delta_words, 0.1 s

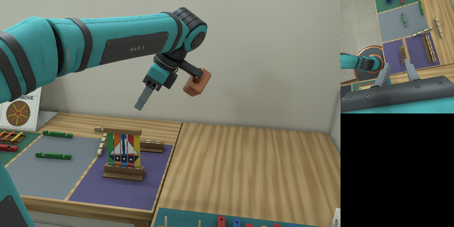R -74 327 824, -50 86 8, 17 0 99, 40. Camera 594, 0 40 92, 100 -1 0

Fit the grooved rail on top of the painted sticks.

done
